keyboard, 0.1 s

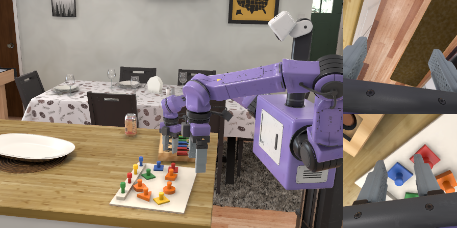R 6 666 1641, -1 100 1, 77 1 -64, 42. L 82 453 1030, 0 100 0, 13 0 -99, 94. Base. Camera 757, 1 29 96, 100 -2 0

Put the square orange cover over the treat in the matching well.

R> d1 s23 e2
